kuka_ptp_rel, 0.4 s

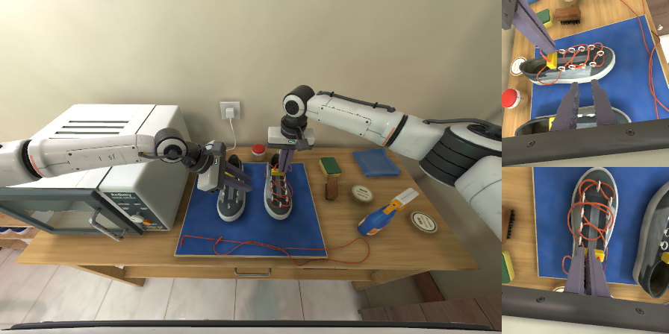R joints 79 21 -86 72 79 -85 -126, 556 -113 138, 4 1 -100, 5 100 1, 5. L joints 80 41 -98 105 -90 39 -34, 473 12 159, 16 -63 -76, -98 -2 -18, 22. Torso joints 363. Base. Head 0 49. Camera 147 0 609, 66 0 -75, 0 -100 0

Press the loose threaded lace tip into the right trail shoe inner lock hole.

R: GRIP(0.0)
